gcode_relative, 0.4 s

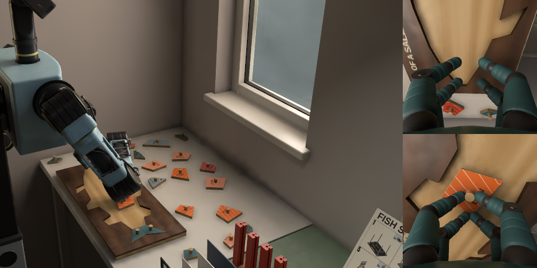R 318 8 864, 1 0 -100, -91 -41 -1, 10, tips 19 -13 131, 19 13 131, -19 6 131, -19 -7 131. L 288 220 904, 0 0 -100, -100 0 0, 23, tips 19 20 131, 19 -20 131, -19 -20 131, -19 19 131. Base. Camera -289 -1410 1872, 50 74 -44, 84 -54 3

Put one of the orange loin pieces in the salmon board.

T1 G91 G1 X0.6 Y-1.4 Z27.4 A0.0 B0.0 C0.0 S0.5
T1 M100 (thumb) 0.0 4.0 -2.1
T1 M100 (index) 0.0 -6.7 -3.3
T1 M100 (middle) 0.0 -6.0 -3.2
T1 M100 (ring) 0.0 6.6 -3.2
T2 G91 G1 X0.0 Y0.0 Z0.0 A0.0 B0.0 C0.0 S23.5
